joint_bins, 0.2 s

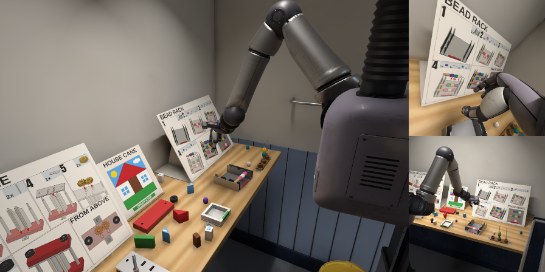R joints 145 13 -7 125 49 35 -7, 483 -293 152, 27 3 -96, 53 -84 12, 22, tips 13 15 104, 13 64 106, 6 37 62, -8 34 55. Torso joints 792. Base. Camera 148 480 522, 40 -84 -36, -91 -42 -2

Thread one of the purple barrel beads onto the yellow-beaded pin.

120 124 136 117 117 119 119 71 128 128 128 128 128 128 128 128 128 128 128 128 128 128 128 128
